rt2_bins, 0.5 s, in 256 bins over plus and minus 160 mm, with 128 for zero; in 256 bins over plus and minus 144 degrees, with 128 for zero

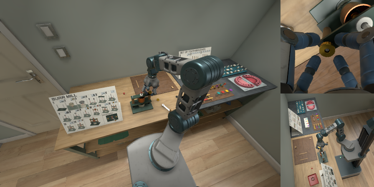R 472 -63 998, 0 0 -100, 98 18 0, 41, tips 0 -30 157, 30 0 157, 0 30 157, -30 0 157. Base. Head -15 50. Camera 15 143 1561, 62 -17 -76, -26 -97 0

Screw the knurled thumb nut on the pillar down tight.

0 128 128 128 128 128 184 190 128 128 128 128 128 128 128 128 128 128 128 128 128 128 128 128 128
